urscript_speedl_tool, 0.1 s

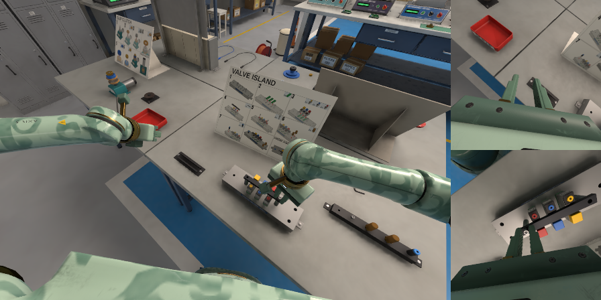R 173 511 214, 0 100 0, -59 0 81, 15. L -252 424 408, 9 77 64, 99 1 -15, 30. Base. Camera 601, 0 78 62, 100 0 0

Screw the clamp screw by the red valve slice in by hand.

speedl(in_tool([-0.001, 0.001, -0.028, 0.00, 0.00, -2.05]), a=5) # right
rq_move(221) # right
speedl(in_tool([0.000, 0.000, 0.000, 0.00, 0.00, 0.00]), a=5) # left
rq_move(184) # left
set_base([0.000, 0.000, 0.00])
